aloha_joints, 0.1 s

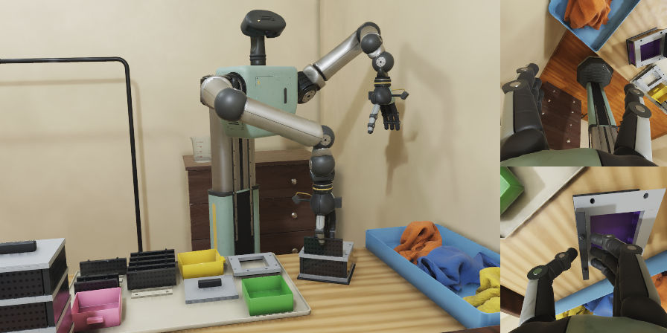R joints 85 37 -108 91 -67 -2 27, 530 -210 142, -2 5 -100, -44 89 5, 19, tips 0 -19 144, 23 18 146, 0 17 146, -23 18 146. L joints 138 36 -126 114 -71 33 -108, 482 203 445, 0 0 -100, 0 -100 0, 126, tips 0 76 145, 23 -74 147, 0 -74 147, -23 -74 147. Torso joints 841. Base. Camera 1373 -1314 607, -71 68 -17, 69 72 -3
[2.416, 0.621, -2.193, 1.989, -1.234, 0.572, -1.889, 1.00, 0.000, 0.076, 0.145, 0.023, -0.074, 0.147, 0.000, -0.074, 0.147, -0.023, -0.074, 0.147, 1.477, 0.654, -1.887, 1.592, -1.173, -0.038, 0.471, 0.15, 0.000, -0.019, 0.144, 0.023, 0.018, 0.146, 0.000, 0.017, 0.146, -0.023, 0.018, 0.146, 0.841, 0.000, 0.000, 0.000]

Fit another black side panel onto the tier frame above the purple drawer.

[2.416, 0.621, -2.193, 1.989, -1.234, 0.572, -1.889, 1.00, 0.000, 0.076, 0.145, 0.023, -0.074, 0.147, 0.000, -0.074, 0.147, -0.023, -0.074, 0.147, 1.481, 0.658, -1.885, 1.599, -1.177, -0.037, 0.474, 0.15, 0.000, -0.019, 0.144, 0.023, 0.017, 0.147, 0.000, 0.017, 0.146, -0.023, 0.017, 0.147, 0.841, 0.000, 0.000, 0.000]
